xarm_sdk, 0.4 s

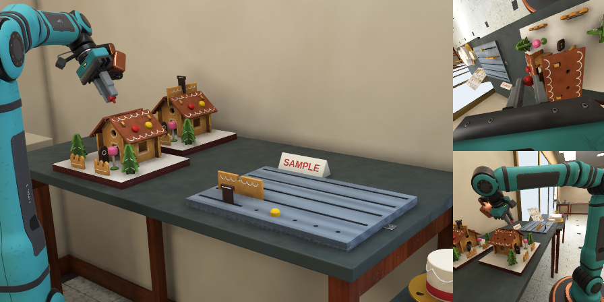R 431 291 203, 15 -59 -79, -20 77 -61, 20. Camera -232 -1210 474, 55 79 -27, 81 -58 -4
arm.set_servo_cartesian([430.9, 290.6, 203.5, -142.3, 0.1, -165.4])
arm.set_gripper_position(158)

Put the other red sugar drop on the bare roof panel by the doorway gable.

arm.set_servo_cartesian([425.7, 368.8, 162.1, -139.8, -0.1, -165.4])
arm.set_gripper_position(150)
